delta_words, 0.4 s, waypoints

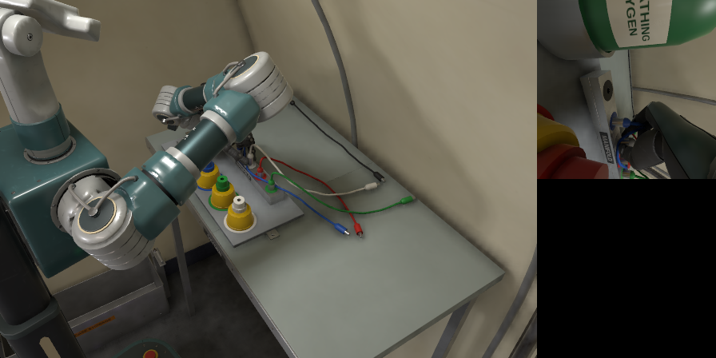R -50 742 891, 52 69 -51, 74 -6 67, 0, tips 12 37 123, 15 60 126, 6 44 63, -10 41 57, -21 38 54. Base. Camera 794, 0 67 74, 100 0 0

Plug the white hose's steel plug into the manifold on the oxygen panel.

R right 1 up 1 near 1 tipaway 0t506512497i502485495m500500500r500500499l501500500 B500500500
